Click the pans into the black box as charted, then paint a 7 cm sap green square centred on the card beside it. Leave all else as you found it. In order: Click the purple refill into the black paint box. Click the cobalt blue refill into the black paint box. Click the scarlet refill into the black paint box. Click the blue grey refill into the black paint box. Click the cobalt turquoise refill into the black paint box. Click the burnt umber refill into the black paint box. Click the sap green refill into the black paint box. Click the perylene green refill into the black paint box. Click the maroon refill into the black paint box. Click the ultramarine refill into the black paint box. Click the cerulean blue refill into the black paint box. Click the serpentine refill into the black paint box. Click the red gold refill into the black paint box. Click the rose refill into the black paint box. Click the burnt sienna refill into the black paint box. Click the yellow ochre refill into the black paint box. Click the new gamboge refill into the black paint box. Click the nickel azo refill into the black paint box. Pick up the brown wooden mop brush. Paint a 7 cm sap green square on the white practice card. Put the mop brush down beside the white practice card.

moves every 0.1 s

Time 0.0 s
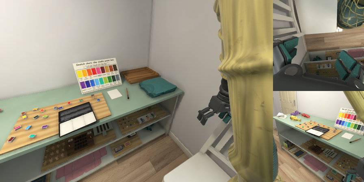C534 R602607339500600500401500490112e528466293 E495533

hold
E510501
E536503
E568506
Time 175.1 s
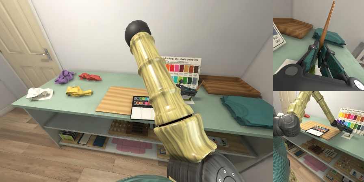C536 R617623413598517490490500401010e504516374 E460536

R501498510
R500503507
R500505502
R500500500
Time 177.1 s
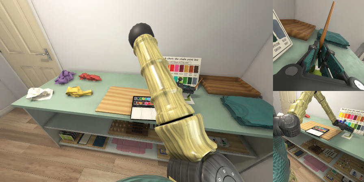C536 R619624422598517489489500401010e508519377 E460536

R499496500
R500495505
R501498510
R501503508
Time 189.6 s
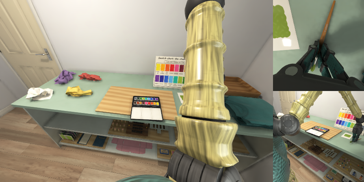C536 R634639397500600501590500456009e560492362 E460536

R500499499
hold
R500500500500500500513
hold
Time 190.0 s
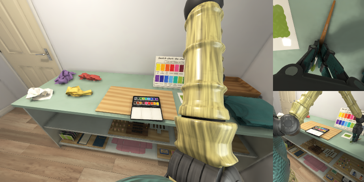C536 R634639397500600500590500456009e559493363 E460536

hold
R499499499
R499497499
R500487500
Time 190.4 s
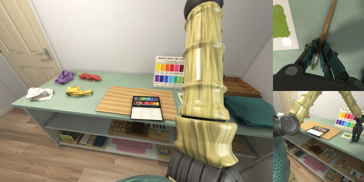C536 R634638397500600500590500456023e559492363 E460536

R500476500
R499469499
R498467498500500500520
R498472495501500500500
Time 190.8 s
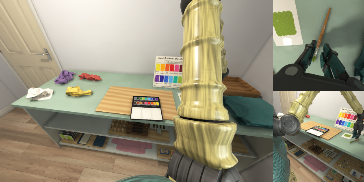C536 R634627397500600500590500456026e553487359 E460536

R499479491502500499540
R499477484504500498527
R497471479506500497500e492471468
R496473481505500497500e494474470
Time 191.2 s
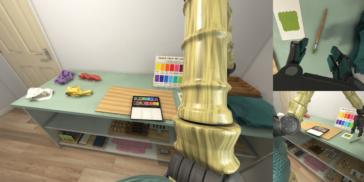C536 R633616390503600506590500456070e549478348 E460536

R496481485503500498500e495485481
R498492493e497494492
R501500500500500500500e499499499
R501501501e499501501
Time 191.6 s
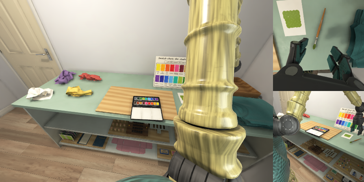C536 R633611387505599509590500456070e549474343 E460536

Re499500500
hold
hold
hold
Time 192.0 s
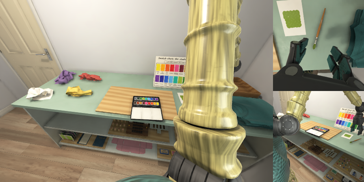C536 R633611387505599509590500456070e548474343 E460536

R500501500
hold
hold
hold
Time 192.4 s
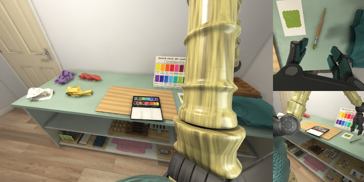C536 R633611387505599509590500456070e548474343 E460536

hold
hold
hold
hold
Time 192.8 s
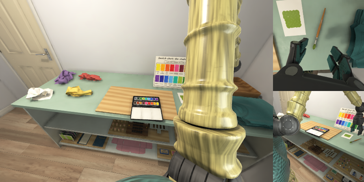C536 R633611387505599509590500456070e548474343 E460536

hold
hold
hold
hold
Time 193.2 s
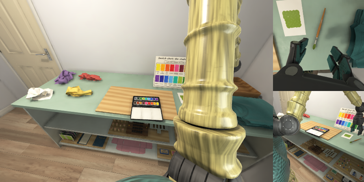C536 R633611387505599509590500456070e548474343 E460536

done
